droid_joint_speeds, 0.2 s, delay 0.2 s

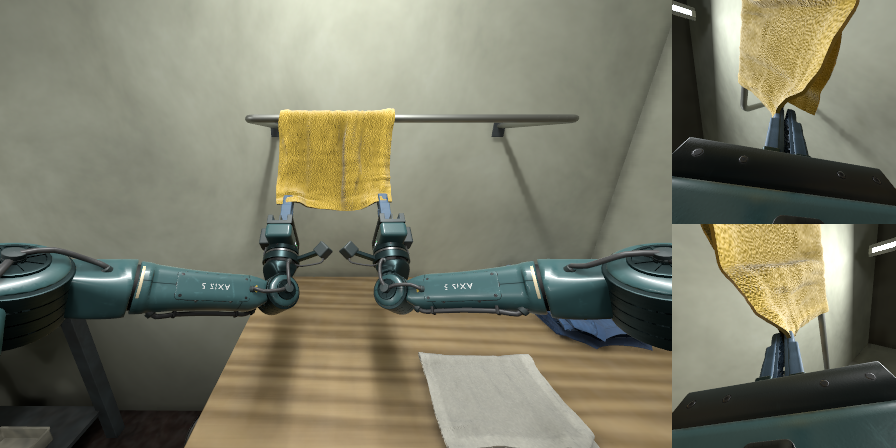R joints 102 22 -119 85 -34 -80 39, 670 -101 1185, 78 1 62, -62 -1 78, 4. L joints 102 22 -119 84 -33 -81 39, 673 107 1181, 79 1 62, 62 0 -79, 3. Torso joints 338. Base. Head 0 18. Camera 123 0 1310, 95 0 -31, 0 -100 0

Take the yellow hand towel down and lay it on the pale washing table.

[0.01, 0.00, 0.01, 0.01, 0.03, 0.03, -0.01, 0.87, 0.00, 0.00, 0.00, 0.00, 0.00, 0.00, 0.00, 0.98, 0.000, 0.000, 0.000, 0.00, 0.00, 0.00]
